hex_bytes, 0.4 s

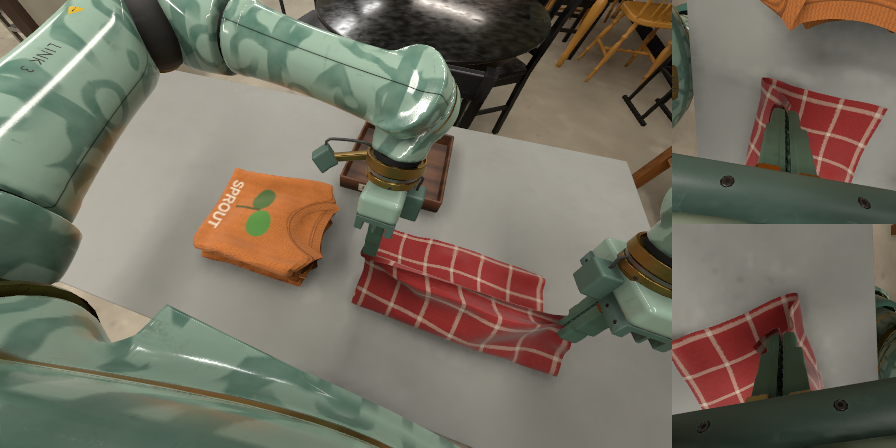R 317 375 69, -11 96 -27, -37 -29 -88, 2. L 54 353 185, -10 96 -27, 36 29 89, 1. Base. Camera 458, 0 84 54, 100 0 0

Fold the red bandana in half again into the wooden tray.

7F872C8758277FC804FFF80991F8917D77F7808FFF800800800
